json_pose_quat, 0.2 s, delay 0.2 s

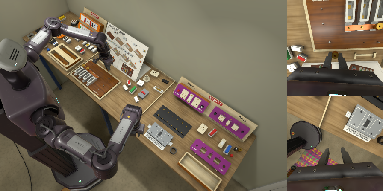R 423 -337 133, 0 1 -100, 71 -71 0, 37. L 542 229 110, 1 -1 -100, -11 99 -1, 19. Base. Camera 214 -730 1270, 30 44 -85, 83 -56 0
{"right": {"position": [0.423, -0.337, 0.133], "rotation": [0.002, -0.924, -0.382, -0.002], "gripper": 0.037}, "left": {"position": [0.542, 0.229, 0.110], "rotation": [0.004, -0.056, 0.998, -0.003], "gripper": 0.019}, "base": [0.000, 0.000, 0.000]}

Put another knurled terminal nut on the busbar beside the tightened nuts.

{"left": {"position": [0.455, 0.297, 0.103], "rotation": [0.002, -0.126, 0.992, 0.000], "gripper": 0.000}}
